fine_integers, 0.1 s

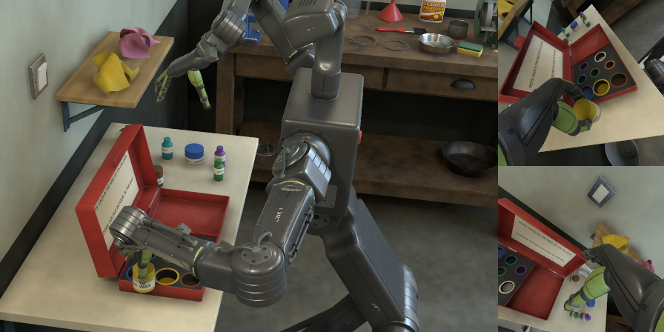R 360 -31 1194, 0 0 -100, 100 0 0, 96, tips 15 -12 123, 21 106 124, 4 106 125, -13 107 122, -28 104 102. L 360 317 953, 1 1 -100, -25 97 1, 41, tips 15 -17 124, 24 -73 125, 6 -73 126, -10 -42 56, -22 -41 51. Base. Camera -25 1432 1965, 12 -84 -53, -98 -17 5
35960,-3095,119435,-22212,-22210,43,9600,1493,-1203,12306,2112,10564,12424,394,10632,12533,-1255,10667,12163,-2816,10435,10224,35954,31741,95315,-3930,31047,157,4102,1509,-1699,12435,2368,-7316,12531,650,-7286,12555,-1036,-4192,5610,-2164,-4097,5125,0,0,0

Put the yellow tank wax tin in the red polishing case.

35976,-3077,119424,-22213,-22214,53,9600,1492,-1200,12307,2112,10562,12425,393,10631,12533,-1256,10666,12164,-2816,10434,10224,34241,29029,95000,-4337,31003,147,2602,1616,-3516,12080,2255,-6388,12344,622,-6359,12233,-1058,-4216,5570,-2119,-4095,5129,-6,-6,0
